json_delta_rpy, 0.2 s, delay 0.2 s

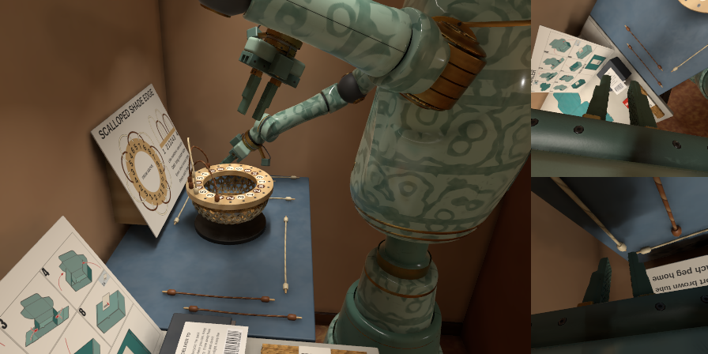R 595 -297 47, 71 3 -70, -3 100 1, 24. L 340 167 405, 31 35 -88, -66 -59 -47, 24. Base. Camera 92 882 651, 26 -85 -46, -95 -30 3

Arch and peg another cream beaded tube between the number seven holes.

{"right": {"position": {"x": 10.4, "y": 1.4, "z": -8.2}, "rotation": {"roll": 0.0, "pitch": 0.0, "yaw": 0.6}}}
